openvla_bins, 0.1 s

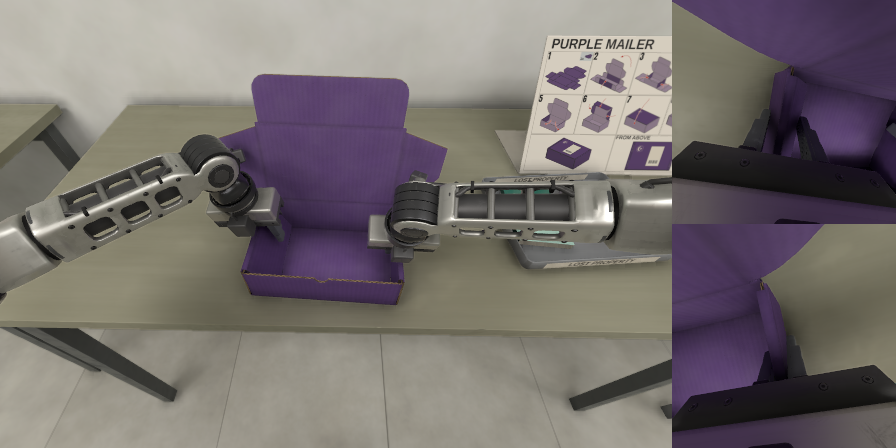R 112 46 604, 3 31 95, 100 5 -5, 9. L -131 20 598, 19 49 85, 98 -3 -20, 38. Base. Head 0 50. Camera 516, 0 -65 -76

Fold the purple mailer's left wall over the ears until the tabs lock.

128 128 128 128 128 128 0 127 129 130 138 119 133 65 128 128 128 128 128
